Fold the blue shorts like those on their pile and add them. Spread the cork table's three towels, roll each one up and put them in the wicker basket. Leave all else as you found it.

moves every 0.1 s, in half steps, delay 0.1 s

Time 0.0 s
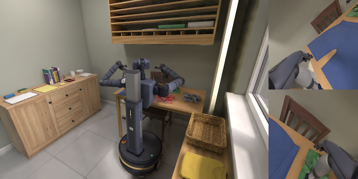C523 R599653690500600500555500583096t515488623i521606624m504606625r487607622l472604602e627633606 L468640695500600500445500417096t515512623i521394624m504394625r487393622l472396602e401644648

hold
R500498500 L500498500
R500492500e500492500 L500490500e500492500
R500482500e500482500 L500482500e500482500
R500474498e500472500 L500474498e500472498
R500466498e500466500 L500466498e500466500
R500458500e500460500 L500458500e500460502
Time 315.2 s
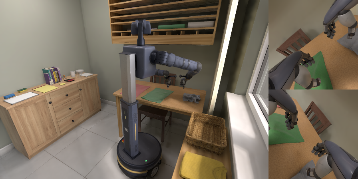C523 R647660630499600505492495600050t515514624i521579625m504579625r488580622l472582609e635577539 L606659635502600504453504412050t515486625i521421625m504420625r488420622l472418609e523608656

R500500498 L500500498 B500500430
B500500430
B500500434
B500500441
B500500451
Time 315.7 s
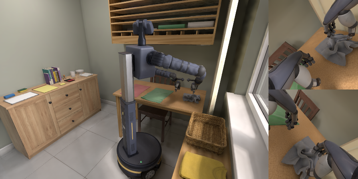C523 R662660592501600505518495598050t515514624i521579625m504579625r488580622l472582609e626577506 L624659607503600503432504427050t515486625i521421625m504420625r488420622l472418609e548608648

B500500465
B500500480
R498498504 L498500504
R498500506 L498500506
hold
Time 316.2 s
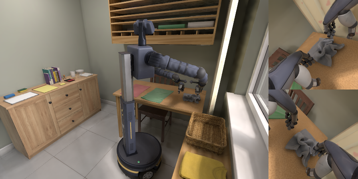C523 R665659577501600505527495596050t515514624i521579625m504579625r488580622l472582609e620577493 L628659596503600503425504434050t515486625i521421625m504420625r488420622l472418609e559608643

hold
hold
hold
B508500505
B522500514
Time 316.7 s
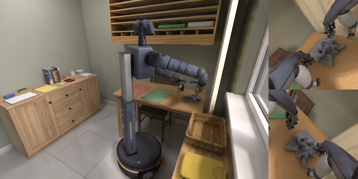C523 R665660578501600505527495596050t515514624i521579625m504579625r488580622l472582609e620577494 L628659597503600503426504433050t515486625i521421625m504420625r488420622l472418609e558608643

B534501522
R508508508 B536501524
B527500517
R498498498 B512500507
hold
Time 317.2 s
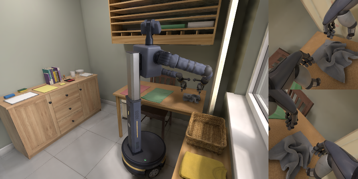C523 R679661596500600504520496598050t515514624i521579625m504579625r488580622l472582609e637577507 L641661612502600502430503429050t515486625i521421625m504420625r488420622l472418609e566608652

hold
hold
hold
hold
R514516509
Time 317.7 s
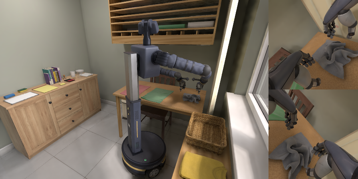C523 R675658594502600506520494598050t515514624i521579625m504579625r488580622l472582609e638577506 L636658610504600504430505429050t515486625i521421625m504420625r488420622l472418609e566608652

hold
hold
hold
R496498498 L494498498
R502514502e500512500 L502514502e500512500
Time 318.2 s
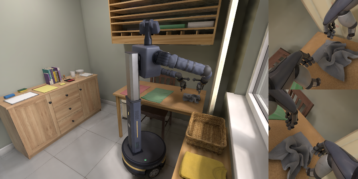C523 R676659594501600505520495598050t515514624i521579625m504579625r488580622l472582609e638577507 L638659610503600503430505429050t515486625i521421625m504420625r488420622l472418609e566608652

R504532502e500528500 L506532504e500528500
R502544500e500540500 L502544502e500540500
R498544500e500546502 L498544498e500544500
R496540500e500544500 L496540498e500544500
R500530500e502534498 L500530500e500536502
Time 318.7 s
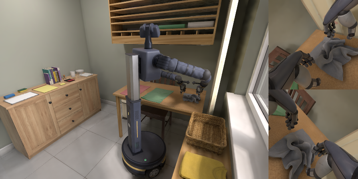C523 R677669595501600505520495598050t515514624i521579625m504579625r488580622l472582609e638586507 L639669611503600503430504429050t515486625i521421625m504420625r488420622l472418609e566616652

R502516500 L502516502e500520502
hold
hold
hold
hold
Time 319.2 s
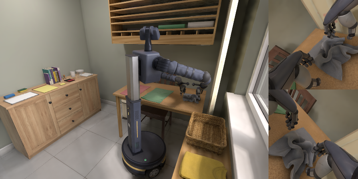C523 R677672595501600505520495598050t515514624i521579625m504579625r488580622l472582609e638590507 L639672611503600503430504429050t515486625i521421625m504420625r488420622l472418609e566621652

R497514480502498500500t500503500i500497500m500497500r500497500l500495500 L494498492500498500500t500496500i500504500m500503500r500504500l500503500
R492526460504496500500t500505500i500495500m500495500r500495500 L487496485500494500500t500495499i500503500m500501500l500504500
R489530450504494500500t500501500i501500500m500501500 L487496479500494500500t501485498i500507499m500504499
R492528452504494498500t500508499i500496500m500499500 L487494479502494500500t500496500i500502500m500501500
R492532452504494498500t500502500i500498500m500498500 L487494481502494500500t500490498i500507499m500504499
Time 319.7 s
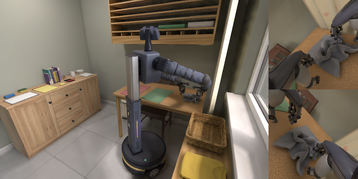C523 R675677587501600508517492598045t515517624i521577625m504577625r488576622l472577609e636594501 L636671607503600503433504426037t516476624i521426625m504423625r488424622l472422609e566622650

R492532458504496500500t500507500i500496500m500497500 L487496481500494500500t499506501i500498501m500501501
R495530474504498500500t500498500i500500501 L485496481500494500500i500497500
R497528490t500498500i500501500 L485496481500494500500
R498524500i500501500 L487496483500496500500t500503500
R500518502 L487496485500496500500
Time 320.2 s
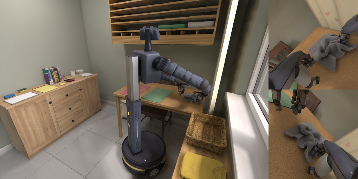C523 R674685579502599511514489598040t515520624i521574626m504574625r488575622l472577609e631601495 L633670602503600504437505422041t515481625i521425625m504425626r488424622l472422609e567623646

L491496488
L498498494500498500500
R500504500
Rt499499501
hold
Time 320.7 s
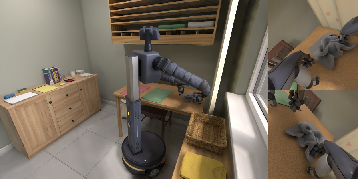C523 R674687580502599510514490598040t516520624i521574625m504574625r488575622l472577609e631603496 L631669600503600504439505421042t515482624i521424625m504425626r488424622l472422609e567624644

hold
L500502502
L502502504
Rt498499500
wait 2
R498506502t499505500i500495500m500495500r500495500l500494500
hold
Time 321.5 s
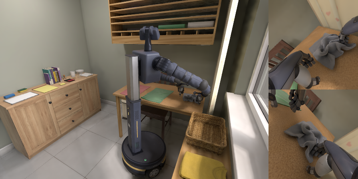C523 R674687580502599510514490598040t516520625i521574625m504574625r488575622l472577609e631602496 L631669601503600504439505421042t515482624i521424625m504425626r488424622l472422609e567624644

R498506504i500495500m500495500r500495500l500494500
R496506506t500506500i500494500m500495500r499495500l501495500
R496506506t500506499i500495500m500496500r499495500l501495500
R496506506t500507499i500494500m500495500r500495500l500495500
R496506506t500507499i500494500m500495500r500494500l500496500
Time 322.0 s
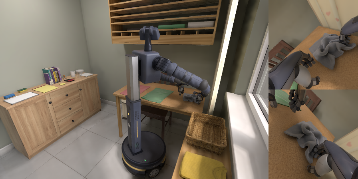C523 R674687580502599510514490598029t515522625i521566626m504567625r487567622l473568609e631602496 L631669601503600504439505421042t515482624i521424625m504425626r488424622l472422609e567624644

R496504506t500505500i500494500m500495500r500494500l500496500
R496504506t500504500i500494500m500495500r500494500l500495500
R496504504t501504500i500494499m500495500r500494500
Rt501505500i500493500m500495500r500494500l500495500
Rt501506500i500494500m500495500r500494500l500495500
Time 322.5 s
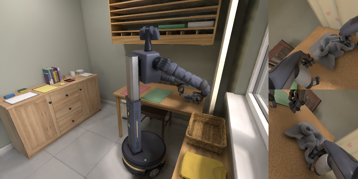C523 R673687581502599510514490598015t514529624i521557626m504559625r487558622l472561609e631603497 L631669601503600504439505421042t515482624i521424625m504425626r488424622l472422609e567624644

Rt500506500i500494500m500495500r500494500l500495500
Rt500506500i500492498m500495500r500494500l500495500
Rt500507500m500494500r500495499l500495500
Rt500509499i499496498m500494499l500495500
R498506500t501506499i499496499m500499500
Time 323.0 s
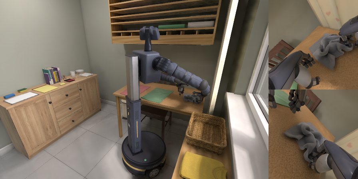C523 R673687582502599511514489598005t514532626i522552626m504552626r487549622l472553609e631603497 L631669601503600504439505421042t515482624i521424625m504425626r488424622l472422609e567624644

Rt502518494i499489496m500497498l501498500
Rt504529488i498483493m500494496
Rt505536483i497479490m501491495
hold
Rt504533485i497480491
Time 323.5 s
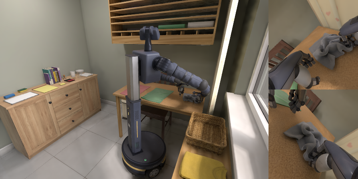C523 R673687582502599511514489598000t515536625i522551626m504550625r487547621l473549609e631603497 L631669601503600504439505421042t515482624i521424625m504425626r488424622l472422609e567624644

R498498500
R498490500e508484498
R498480498
R497468490502502500500
R495462484504504500500
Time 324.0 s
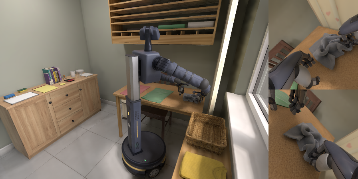C523 R673685581502599510514489598000t514540624i521553626m505548624r487547621l473549609e632600496 L632669601503600504439505421042t515482624i521424625m504425626r488424622l472422609e567624644

R495462482504506500500
R495472488504504500500
R498486496
hold
hold
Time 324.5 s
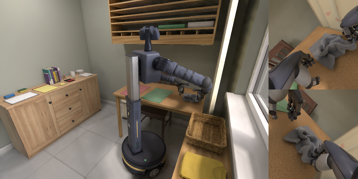C523 R672677578503599514517486597000t514541624i521553626m505548624r487547621l473549609e632595489 L631669601503600504439505421042t515482624i521424625m504425626r488424622l472422609e567624644

hold
hold
L518516501500496500500
L536534502500490500500e517496473
L544540502500488500500
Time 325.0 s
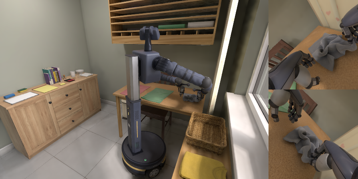C523 R672677578502599514517486598000t514541624i521553626m505548624r487547621l473549609e632595489 L634672601503600504440505420042t515482624i521424625m504425626r488424622l472422609e567624643

L546538500500488500500
L544538500498488500500e528484465
L540538502498488500500e535472472
L524534503e527476481
L508528502500498498500e509492490
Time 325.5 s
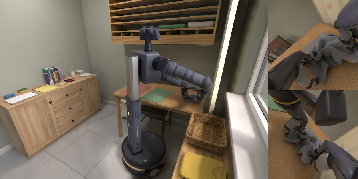C523 R672677578502599514517486598000t514540624i521553626m505548624r487547621l473549609e632595489 L646683601501600504450504414042t515482624i521424625m504425626r488424622l472422609e574620634

L500522502e500502494
R498500500 L498518500
L498508498500500500500
hold
L500506500m500500499
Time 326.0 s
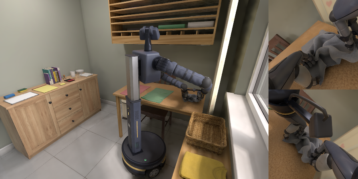C523 R672677578503599514517486598000t514541624i521553626m505548624r487547621l473549609e632595489 L646687601502600504450504413041t515481624i521424625m504425626r488424622l472422609e575620632

Lt500502500
hold
Lt501497500i500504500m500504500r500505500l501504500
Ll501505500
Li500504500m500504500r500506500l500505500
Lt501496500i500504500m500504500r500506500l500505500
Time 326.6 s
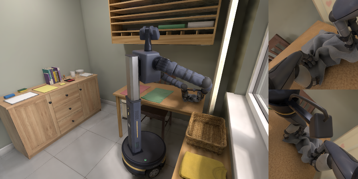C523 R672677578502599514517486598000t514541624i521553626m505548624r487547621l473549609e632595489 L646687601502600503450504413038t514480624i521427625m504427625r488427622l473425609e575620632

Li500504500m500504500r500506500l500505500
Li500504500m500504500r500506500l500505500
Lt501496500i500504500m500504500r500506500l500505500
Lt501495500i500505500m500505500r500506500l500505500
Li500505500r500506500l500505500
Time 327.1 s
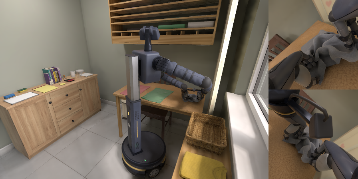C523 R672677578502599514517486598000t514541624i521553626m505548624r487547621l473549609e632595489 L646687601502600503450504414032t514479624i521432625m504433625r488437622l472433609e575620632

Lt501494500i500505500m500505500r500506500l500505500
Lt501499500i500505500m500505500r500506500l500505500
Lt501499500i500505500m500505500r500506500l500505500
Li500506500m500505500r500506500l500505500
Li500506500m500505500r500506499l500506500
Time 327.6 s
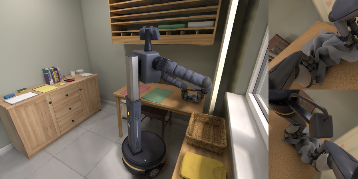C523 R672677578503599514517486598000t514541624i521553626m505548624r487547621l473549609e632595489 L646687601502600503450504414024t514479625i521439626m504440625r488446622l472441609e575620632

Li500507500m500505500r500505499l500506500
Li500507500m500506500l500506500
Li500508499m500506500l501505500
Li500508498m500506500
Lm500506499
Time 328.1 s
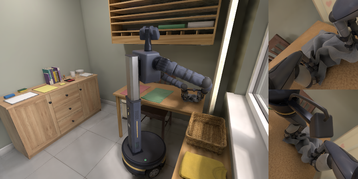C523 R672677578502599514517486598000t514541624i521553626m505548624r487547621l473549609e632595489 L646687601502600503450504413018t514479625i521447626m504447626r488453621l472450610e575620632

Lt501487498i499505498m500502498
Lt502474494i498510496m500505497
Lt504465489i498515493m501507496
Lt504470489i499514493m501508497
Lm501508496
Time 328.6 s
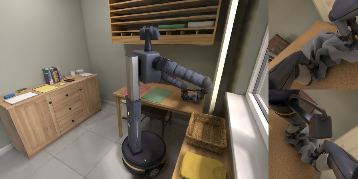C523 R672677578502599514517486598000t514541624i521553626m505548624r487547621l473549609e632595489 L646687601502600503450504414000t515466623i520458623m504451624r488453621l473451609e575620631

Lt503474489m500510496
Lt503473489
hold
Lt504472488m500510495
L498504502
Lt504472488
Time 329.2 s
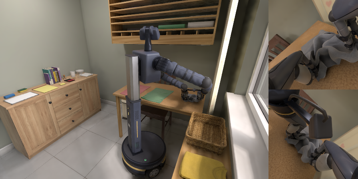C523 R672677578502599514517486598000t514541624i521553626m505548624r487547621l473549609e632595489 L646687601502600504450504414000t515465623i520458623m504452625r488453621l473451609e575620631

hold
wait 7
L498494502
L496484502
L494472500504506498500
L488462497508512494500
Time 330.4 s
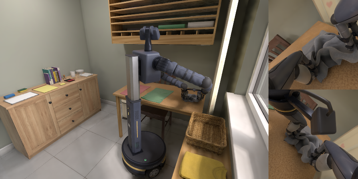C523 R672677578502599514517486598000t514541624i521553626m505548624r487547621l473549609e632595489 L646685601502600504450504414000t514464623i520457623m502452625r488453621l473451609e575619632

L480458497512518493500
L474460497512520493500t504473488
L482474499506512496500
hold
hold
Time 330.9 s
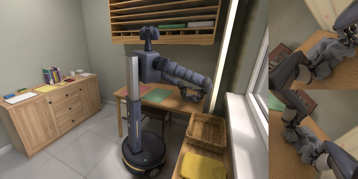C523 R672677578502599514517486598000t514541624i521553626m505548624r487547621l473549609e632595489 L641676601509599511439514422000t514464623i520456623m502452625r488453621l473451609e574619640

hold
hold
hold
hold
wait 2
R504478508504502500500 L497482510504502498500e505490516
